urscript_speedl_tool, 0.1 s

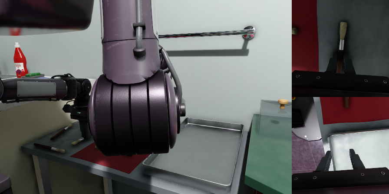R 23 272 592, 0 100 0, 47 0 88, 46. L -266 370 845, 0 100 0, -88 0 48, 15. Base. Camera 1104, -1 25 97, 100 4 0

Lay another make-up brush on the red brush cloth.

speedl(in_tool([0.000, 0.000, 0.000, 0.00, 0.00, 0.00]), a=5) # right
rq_move(149) # right
speedl(in_tool([-0.001, -0.012, -0.061, 0.00, 0.00, 0.00]), a=5) # left
rq_move(231) # left
set_base([0.000, 0.000, 0.00])
